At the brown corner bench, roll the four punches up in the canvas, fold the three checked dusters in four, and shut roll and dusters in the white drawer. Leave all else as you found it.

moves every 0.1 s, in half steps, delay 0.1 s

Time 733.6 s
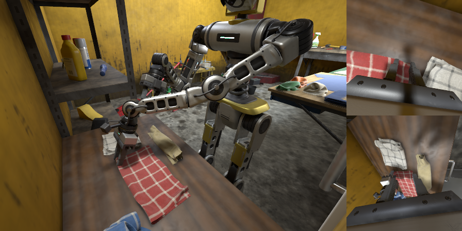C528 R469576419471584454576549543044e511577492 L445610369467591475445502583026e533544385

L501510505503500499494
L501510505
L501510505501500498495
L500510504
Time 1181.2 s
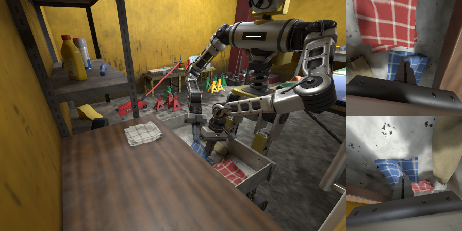C528 R528626423498582443593523530003e530565525 L537627395480597490407477470003e599541361

R514528504501498494500 L514524504502498492500
R514528504502498492500 L514524504501498494500
R510522504 L513522506502500497500
R505516503502500497500 L508516502502500497500
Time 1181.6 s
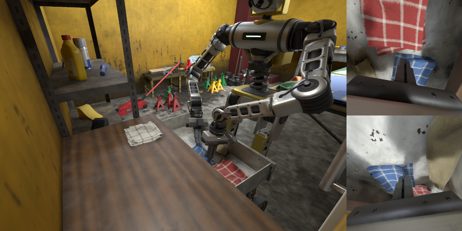C528 R531632424503583445593517532003e531566524 L540632396485598491407483468003e599544362

hold
L502502501
R500500500
hold
hold
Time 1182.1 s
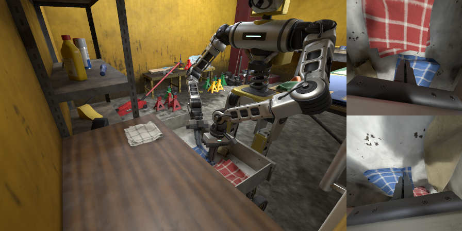C528 R532635425505584445593516532003e531567523 L542634396486599492406484468003e600545363

R502504501 L500502500
R502508501 L500504500
R502510501501500498500 L500508500501500498500
R502510501 L503510499
R502508501501500498500 L502506501499498497500
